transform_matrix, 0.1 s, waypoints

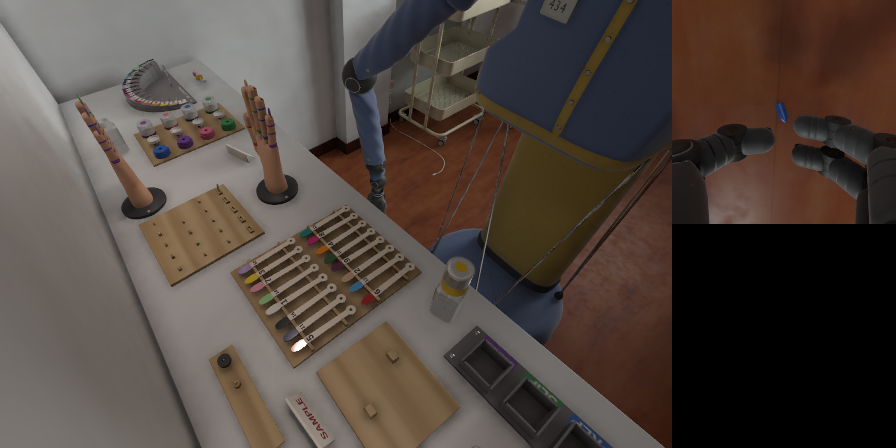R 106 -596 43, 1 1 -100, 9 -100 -1, 16, tips 0 -20 158, 15 18 160, -15 18 160. Base. Camera 853 332 1365, -32 -58 -75, -85 53 -5
matrix: 0.996 0.090 0.010 0.106 0.090 -0.996 0.009 -0.596 0.011 -0.008 -1.000 0.043; gripper: 0.016; thumb: 0.000 -0.020 0.158; index: 0.015 0.018 0.160; middle: -0.015 0.018 0.160
base: 0.000 0.000 0.000

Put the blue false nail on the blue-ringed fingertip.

matrix: 0.996 0.090 0.010 0.108 0.090 -0.996 0.009 -0.594 0.011 -0.008 -1.000 0.021; middle: -0.015 0.019 0.160
